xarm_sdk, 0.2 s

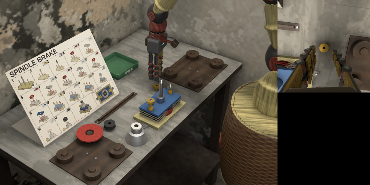R 496 -271 79, 0 0 -100, -26 -97 0, 40. Base. Camera 223 1225 1072, 19 -79 -58, -97 -22 -1
arm.set_servo_cartesian([495.8, -271.3, 79.4, 179.7, -0.1, -15.1])
arm.set_gripper_position(255)
base.move(0.0, 0.0, 0.0)

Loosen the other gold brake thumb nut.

arm.set_servo_cartesian([496.0, -270.9, 114.2, 179.8, 0.2, -15.2])
